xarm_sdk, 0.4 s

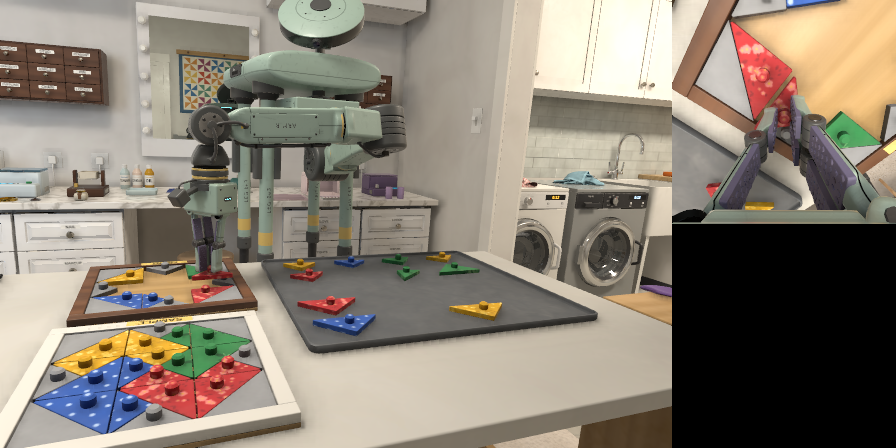R 569 -409 59, 0 0 -100, -85 -52 0, 12. Base. Camera 1373 -589 293, -86 47 -19, 47 88 4
arm.set_servo_cartesian([568.6, -408.8, 59.3, -180.0, 0.1, -58.5])
arm.set_gripper_position(88)
base.move(0.0, 0.0, 0.0)

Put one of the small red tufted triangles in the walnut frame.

arm.set_servo_cartesian([568.9, -406.8, 39.6, -180.0, 0.2, -58.5])
arm.set_gripper_position(0)
base.move(0.0, 0.1, 0.0)
